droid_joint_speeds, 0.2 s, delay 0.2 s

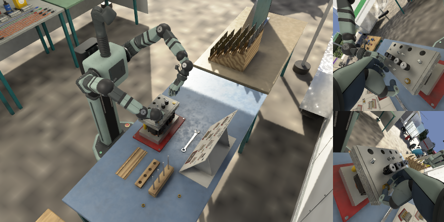R joints 125 15 17 76 -26 -62 -89, 522 -116 201, 0 0 -100, -36 93 0, 6, tips 14 25 90, 15 51 91, 6 37 61, -8 34 54. L joints 132 18 35 79 0 -61 -89, 523 69 281, 0 0 -100, 21 98 0, 15, tips 14 -20 91, 14 -58 91, 5 -37 63, -8 -34 55. Torso joints 723. Base. Camera 1148 -945 1428, -38 56 -74, 84 55 -1

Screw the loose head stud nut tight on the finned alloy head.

[0.57, 0.30, 0.08, 1.14, 0.87, 1.69, 1.03, 1.00, 0.003, 0.011, 0.002, 0.005, -0.006, -0.002, 0.000, 0.000, -0.005, 0.000, 0.000, -0.007, -0.01, 0.00, 0.00, 0.00, 0.00, 0.00, 0.00, 0.82, 0.000, 0.000, 0.000, 0.000, 0.000, 0.000, 0.000, 0.000, 0.000, 0.000, 0.000, 0.000, 0.001, 0.000, 0.000, 0.00]
